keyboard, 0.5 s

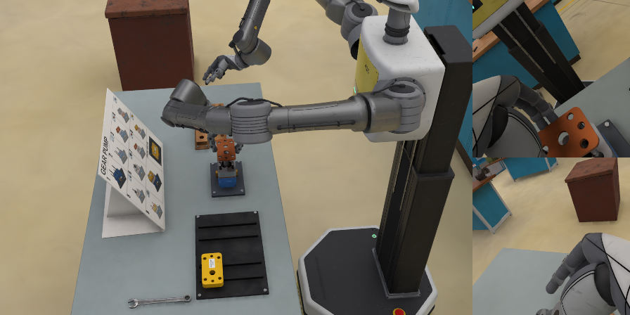R -145 1121 1708, -74 59 -33, -25 21 94, 11, tips 15 31 134, 17 71 135, 7 47 80, -11 44 71. L -70 1137 1330, -1 100 -1, -100 -1 -7, 53, tips 13 -16 134, 26 -86 136, 7 -86 135, -11 -46 60. Base. Camera 1279, -2 66 75, 100 3 0

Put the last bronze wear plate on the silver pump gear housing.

L> a1 f10 s1 x15
